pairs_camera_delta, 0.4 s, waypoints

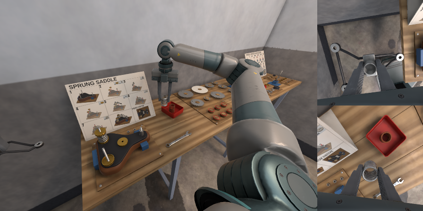R 32 -36 646, -1 81 58, 98 11 -15, 39. L -498 131 341, 0 82 57, 86 -29 42, 30. Base. Head -38 35. Camera 488, 0 -82 -57

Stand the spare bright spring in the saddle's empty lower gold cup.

R: position x=-75 y=+59 z=-136 rotation rx=-0.8 ry=+0.0 rz=-0.1 grip=-10 | L: position x=+0 y=-1 z=-1 rotation rx=+0.1 ry=+0.0 rz=+0.0 grip=-30 | base forward=+0 left=+0 turn_left=+0.0 | head pan=+0.1 tilt=+0.0
